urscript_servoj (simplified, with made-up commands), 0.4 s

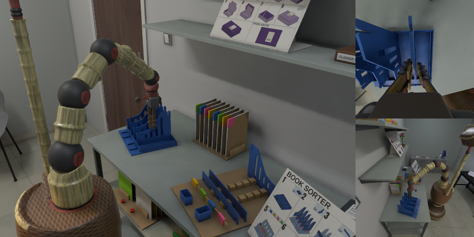R joints -38 23 27 77 0 53 42, 538 400 117, 0 0 -100, -7 -100 0, 15. Torso joints 119. Base. Camera -27 -1064 917, 40 81 -44, 90 -44 -1
servoj([-0.6669, 0.3975, 0.4632, 1.3464, 0.0018, 0.9326, 0.7333])
rq_move(226)
set_torso([0.119])
set_base([0.000, 0.000, 0.0000])

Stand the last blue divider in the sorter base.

servoj([-0.6689, 0.2451, 0.4761, 1.4725, 0.0006, 0.9446, 0.6463])
set_base([0.000, 0.000, -0.0001])
